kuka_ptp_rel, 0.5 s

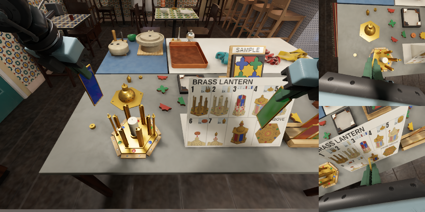R joints 143 71 -99 129 -91 91 67, 430 -331 313, 38 -7 -92, -17 -98 1, 3. L joints 124 52 -79 114 -93 89 48, 509 218 333, 41 -11 -91, -26 -97 0, 3. Torso joints 444. Base. Head 0 47. Camera 172 0 557, 68 0 -73, 0 -100 0

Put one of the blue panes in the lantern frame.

R: GRIP(0.0)
L: PTP_REL {A1 -5.45, A2 -5.91, A3 -1.40, A4 -2.03, A5 -3.19, A6 -6.48, A7 -8.14}
L: GRIP(0.0)
